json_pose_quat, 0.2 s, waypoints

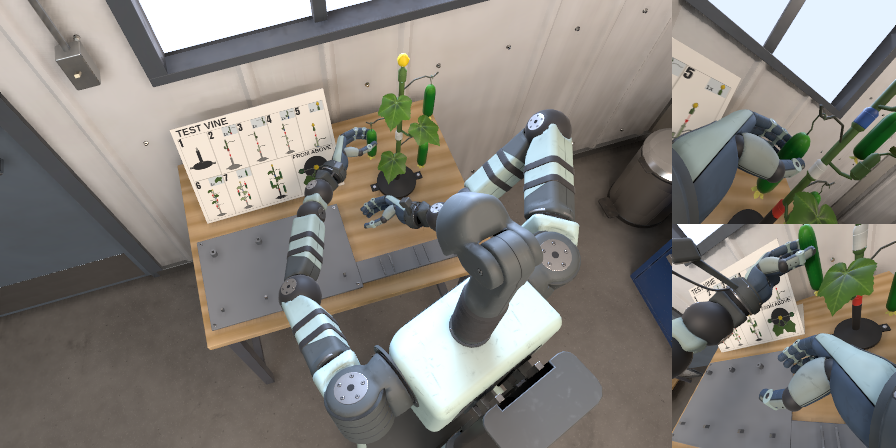R 460 -88 899, 34 86 -37, 81 -47 -35, 44, tips 12 11 104, 18 67 105, 4 67 105, -10 68 102. L 606 -210 971, -25 -97 -4, -97 25 -4, 23, tips 13 -20 104, 17 -55 105, 3 -55 105, -11 -55 103. Base. Camera -57 273 2091, 41 -21 -89, -58 -81 -7
{"right": {"position": [0.460, -0.088, 0.899], "rotation": [0.400, -0.761, -0.325, -0.394], "gripper": 0.044, "thumb": [0.012, 0.011, 0.104], "index": [0.018, 0.067, 0.105], "middle": [0.004, 0.067, 0.105], "ring": [-0.010, 0.068, 0.102]}, "left": {"position": [0.606, -0.210, 0.971], "rotation": [0.541, 0.431, -0.577, 0.435], "gripper": 0.023, "thumb": [0.013, -0.020, 0.104], "index": [0.017, -0.055, 0.105], "middle": [0.003, -0.055, 0.105], "ring": [-0.011, -0.055, 0.103]}, "base": [0.000, 0.000, 0.000]}

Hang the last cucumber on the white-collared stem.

{"right": {"rotation": [0.399, -0.761, -0.325, -0.394], "thumb": [0.012, 0.010, 0.104]}, "left": {"gripper": 0.024, "index": [0.017, -0.056, 0.105], "middle": [0.003, -0.056, 0.105], "ring": [-0.011, -0.056, 0.102]}}
